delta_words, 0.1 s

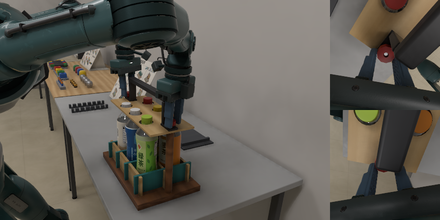R 28 274 687, -5 100 4, 60 0 80, 29. L -128 274 965, 6 100 -4, -60 0 -80, 29. Base. Camera 1262, 1 33 94, 100 -2 0

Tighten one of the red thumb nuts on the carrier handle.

R left 3 near 2 cw 30 close 4 L right 3 away 3 cw 31 close 4 B500500500
